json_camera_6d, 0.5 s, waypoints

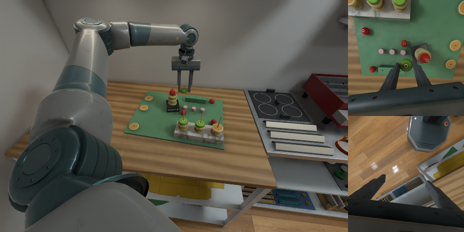R 464 230 250, 0 72 69, -68 -51 53, 128. L 54 -140 788, 0 71 70, -100 0 1, 41. Base. Head 47 44. Camera 579, 0 -72 -70
{"right": {"position": [0.464, 0.230, 0.250], "rotation": [-0.731, 0.474, -0.490, -0.682, -0.508, 0.526], "gripper": 0.128}, "left": {"position": [0.054, -0.140, 0.788], "rotation": [-0.007, 0.701, -0.713, -1.000, -0.005, 0.005], "gripper": 0.041}, "base": [0.000, 0.000, 0.000], "head": [0.820, 0.768]}

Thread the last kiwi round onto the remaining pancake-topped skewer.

{"right": {"position": [0.464, 0.230, 0.250], "rotation": [-0.731, 0.476, -0.489, -0.682, -0.508, 0.526], "gripper": 0.128}, "left": {"position": [0.125, -0.078, 0.686], "rotation": [-0.007, 0.695, -0.719, -1.000, -0.005, 0.005], "gripper": 0.039}, "base": [0.000, 0.000, 0.000], "head": [0.819, 0.768]}
